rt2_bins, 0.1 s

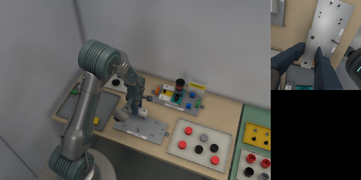R 470 10 83, -1 0 -100, -98 -18 1, 32. Base. Camera -148 -421 1261, 50 35 -79, 55 -84 -2

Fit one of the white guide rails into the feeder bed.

0 128 128 126 128 128 128 255 128 128 128
